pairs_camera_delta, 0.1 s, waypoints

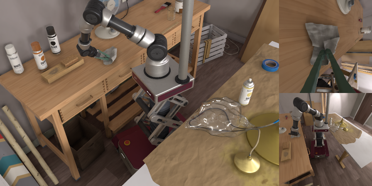R -232 -255 2034, 48 10 87, 42 -90 -13, 1. Camera 2111, -3 -72 -69

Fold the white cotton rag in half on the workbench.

position x=+7 y=-6 z=-4 rotation rx=-0.2 ry=+0.5 rz=+7.4 grip=-1
